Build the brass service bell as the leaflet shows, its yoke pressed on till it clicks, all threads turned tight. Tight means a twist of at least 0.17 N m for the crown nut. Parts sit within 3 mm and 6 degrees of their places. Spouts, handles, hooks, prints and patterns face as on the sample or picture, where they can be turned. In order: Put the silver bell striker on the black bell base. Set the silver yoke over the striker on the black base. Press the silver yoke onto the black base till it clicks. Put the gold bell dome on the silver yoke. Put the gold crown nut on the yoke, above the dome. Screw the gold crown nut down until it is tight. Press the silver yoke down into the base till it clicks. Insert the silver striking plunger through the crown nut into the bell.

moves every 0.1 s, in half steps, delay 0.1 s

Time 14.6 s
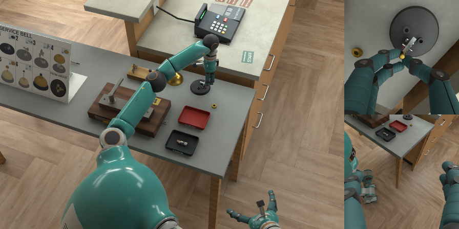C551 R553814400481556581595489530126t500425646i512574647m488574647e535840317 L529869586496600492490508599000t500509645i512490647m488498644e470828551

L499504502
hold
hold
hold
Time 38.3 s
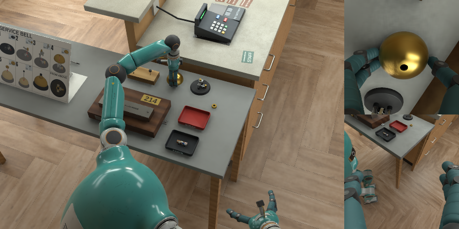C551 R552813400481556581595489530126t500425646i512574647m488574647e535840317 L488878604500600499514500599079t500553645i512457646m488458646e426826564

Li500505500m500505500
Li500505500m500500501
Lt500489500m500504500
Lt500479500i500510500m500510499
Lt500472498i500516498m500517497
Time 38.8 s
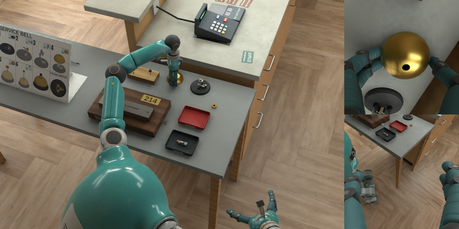C551 R552813400481556581595489530126t500425646i512574647m488574647e535840317 L488878604501600499514500599076t500552645i512459646m488460647e426826564

L500500500i500518498m500518497
L500498500t500474497i500520497m500520497
L503490499
L508474497500502500500
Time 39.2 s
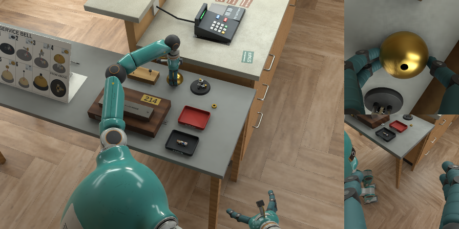C551 R552813400481556581595489530126t500425646i512574647m488574647e535840317 L488877604500600500514500599073t500549645i512458647m488460647e426826564

L520456490502508501500
L551438476502514501500
L578432462500518500500
L592440455500522500500
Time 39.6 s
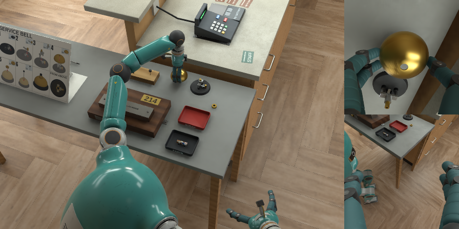C551 R552813400481556581595489530126t500425646i512574647m488574647e535840317 L498865599500600500524500597073t500549645i512458647m488460647e435823562

L597452455502522501500
L594470456502520501500
L578488462500516500500
L543502480500508500500
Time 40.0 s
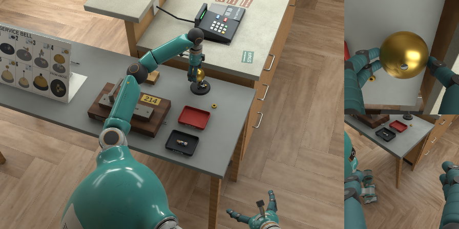C551 R553814400481556581595489530126t500425646i512574647m488574647e535840317 L518859590500600500538500593073t500549645i512458647m488460647e454821558

L511510496
hold
hold
hold
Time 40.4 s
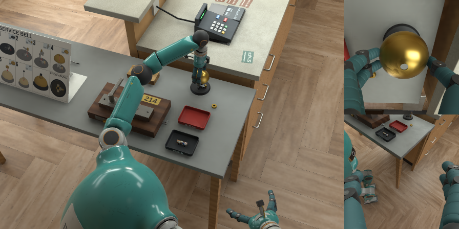C551 R552813400481556581595489530126t500425646i512574647m488574647e535840317 L519860589500600500538500592073t500549645i512458647m488460647e455821557

L501504498
L499512497
L499520497500502500500
L499528497
L499530497
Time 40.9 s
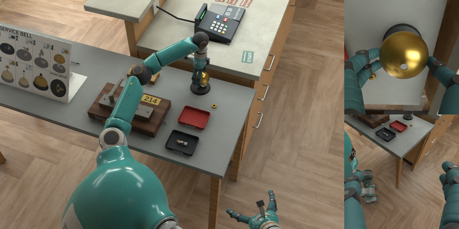C551 R552813400481556581595489530126t500425646i512574647m488574647e535840317 L519863589500600500539500592073t500549645i512458647m488460647e453823558

L500528500
L500520500
L500512500
L500504500
